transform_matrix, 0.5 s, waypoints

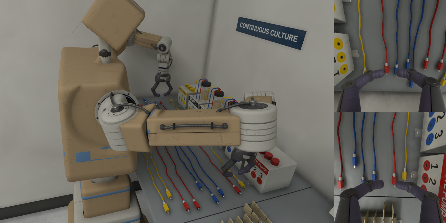R 429 -255 65, 0 16 -99, 100 0 0, 24, tips 0 -21 130, 0 20 131. L 395 452 65, 0 0 -100, -100 -6 0, 23, tips 0 20 130, 0 -20 130. Base. Camera -56 -773 635, 33 83 -46, 94 -34 7
right matrix: -0.004 1.000 -0.002 0.429 0.987 0.004 0.161 -0.255 0.161 -0.002 -0.987 0.065; gripper: 0.024; thumb: 0.000 -0.021 0.130; index: 0.000 0.020 0.131
left matrix: 0.061 -0.998 0.000 0.395 -0.998 -0.061 0.001 0.452 -0.001 0.000 -1.000 0.065; gripper: 0.023; thumb: 0.000 0.020 0.130; index: 0.000 -0.020 0.130
base: 0.000 0.000 0.000

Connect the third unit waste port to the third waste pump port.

right matrix: 0.380 0.922 0.080 0.444 0.901 -0.388 0.192 -0.263 0.208 -0.001 -0.978 0.039
left matrix: 0.462 -0.887 -0.001 0.407 -0.887 -0.462 -0.003 0.474 0.002 0.002 -1.000 0.038; index: 0.000 -0.020 0.131
